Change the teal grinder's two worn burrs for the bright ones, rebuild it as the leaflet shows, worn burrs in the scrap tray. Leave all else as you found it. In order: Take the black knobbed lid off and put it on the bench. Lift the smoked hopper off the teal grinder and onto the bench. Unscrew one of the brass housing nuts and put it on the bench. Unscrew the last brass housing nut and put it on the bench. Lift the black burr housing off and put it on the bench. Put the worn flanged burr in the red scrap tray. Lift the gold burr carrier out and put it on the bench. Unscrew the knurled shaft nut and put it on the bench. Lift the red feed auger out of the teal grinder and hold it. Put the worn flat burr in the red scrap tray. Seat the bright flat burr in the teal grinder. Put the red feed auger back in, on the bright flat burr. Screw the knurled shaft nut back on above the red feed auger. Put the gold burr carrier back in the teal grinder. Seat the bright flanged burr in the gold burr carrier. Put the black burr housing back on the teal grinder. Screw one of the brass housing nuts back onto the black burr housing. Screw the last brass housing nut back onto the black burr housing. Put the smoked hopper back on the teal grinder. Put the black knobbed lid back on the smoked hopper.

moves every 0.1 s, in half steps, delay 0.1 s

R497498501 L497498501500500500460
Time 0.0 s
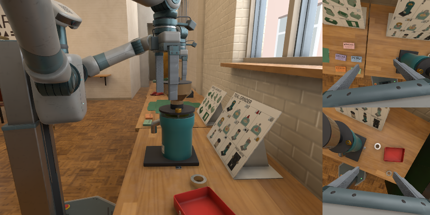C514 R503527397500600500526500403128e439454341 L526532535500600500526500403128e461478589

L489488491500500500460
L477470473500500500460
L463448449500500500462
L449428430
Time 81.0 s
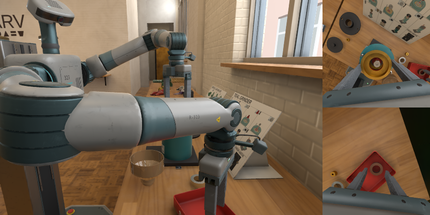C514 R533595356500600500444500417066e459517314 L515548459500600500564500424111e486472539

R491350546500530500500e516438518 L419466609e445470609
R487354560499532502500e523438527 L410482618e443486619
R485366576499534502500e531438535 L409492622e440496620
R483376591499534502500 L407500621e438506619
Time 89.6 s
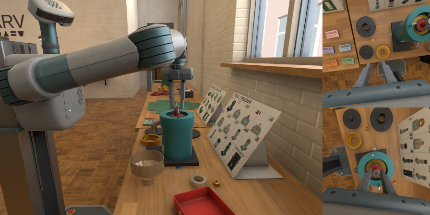C514 R516553459500600499591500459034e493493377 L483543517500600499501499400040e451477596

R497498497501654498500
R497498497502654501500
R498498499502656501500e492472503
R498498499503656499500
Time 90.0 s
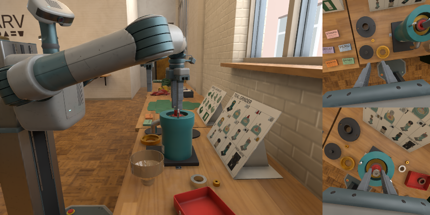C514 R516553459500600500532500405034e492488377 L483543517500600499501499400040e451477596

R498498499501656498500
R499498497501654498500e489466506
R497498497500654500500
R499498497502654501500
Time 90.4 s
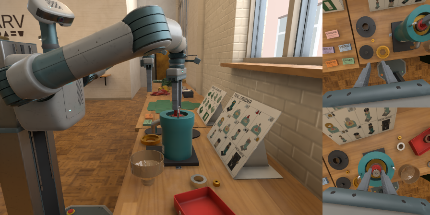C514 R516553459500600500451500413034e491483377 L483543517500600499501499400040e451477596

R498498499500656500500e488464508
R498498499501648498500
R496498498501610498500
hold
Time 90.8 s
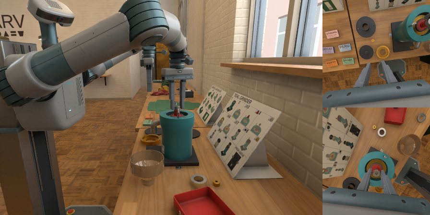C514 R516553459500600500403500475034e489477379 L483543517500600499501499400040e451477596

R497498497
hold
hold
R499498497
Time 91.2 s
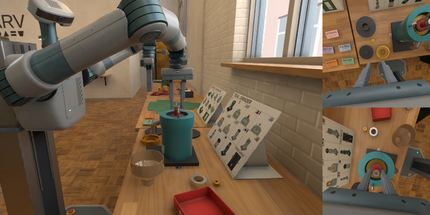C514 R516553459500600500400500494034e488475379 L483543517500600499501499400040e451477596

R499498497500492500482
R499498497500454500500
R498498499500410500500e510526498
R498498499500374500500
R498498499500356500500
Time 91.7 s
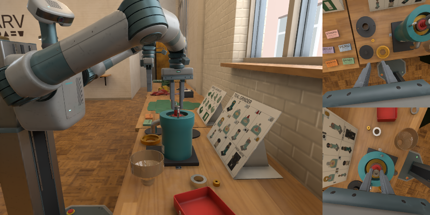C514 R516553459500600500403500476026e488477378 L483543517500600499501499400040e451477596

R498498499500348500500e514540497
R498498499500346500500
R498498499500344500500
R498498499499344502500e513536501
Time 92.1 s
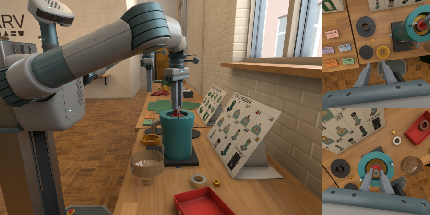C514 R516553459500600500449500414026e490482377 L483543517500600499501499400040e451477596

R498498499499344502500
R498498499498346499500
R498498499500346500500
R498498499500346500500e509530504
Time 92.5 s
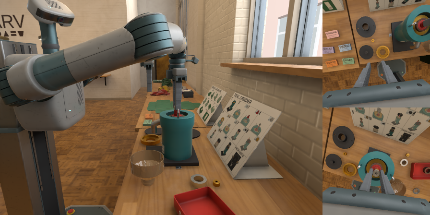C514 R516553459500600500529500404026e492487377 L483543517500600499501499400040e451477596

R498498499500344500500
R498498499500344500500
R498498499500344500500e507528503
R498498499500344500500
